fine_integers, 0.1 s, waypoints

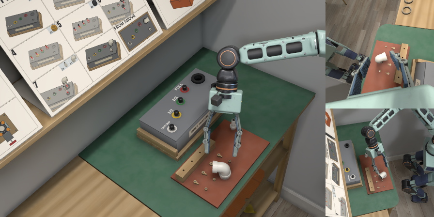R 424 266 936, -39 37 -84, 67 74 1, 72. Base. Camera -160 704 1871, 64 -28 -71, -49 -87 -10
42389,26641,93592,-9336,-24288,-2857,7222,0,0,0

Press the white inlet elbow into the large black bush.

41330,27405,90874,-8358,-24586,-2574,7221,-39,-20,0
